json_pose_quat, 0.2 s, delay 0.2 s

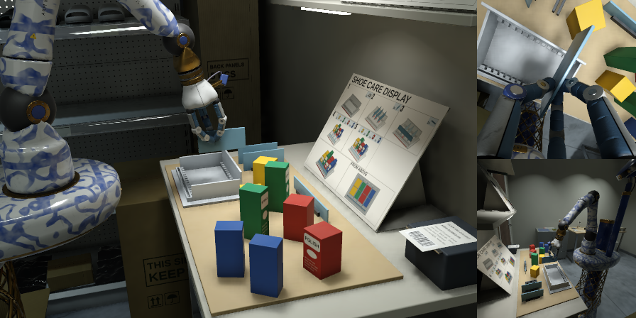R 470 11 1021, 26 -4 -96, -18 -98 -1, 1, tips 0 -10 147, 6 4 146, -6 4 146. Base. Camera 62 -1067 1388, 38 86 -35, 91 -42 -4
{"arm": {"position": [0.470, 0.011, 1.021], "rotation": [0.006, 0.987, -0.091, 0.135], "gripper": 0.001, "thumb": [0.000, -0.010, 0.147], "index": [0.006, 0.004, 0.146], "middle": [-0.006, 0.004, 0.146]}, "base": [0.000, 0.000, 0.000]}

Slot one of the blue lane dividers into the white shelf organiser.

{"arm": {"position": [0.432, 0.006, 0.975], "rotation": [0.007, 0.987, -0.091, 0.130], "gripper": 0.000, "thumb": [0.000, 0.004, 0.139], "index": [-0.006, -0.007, 0.137], "middle": [0.006, -0.008, 0.137]}}
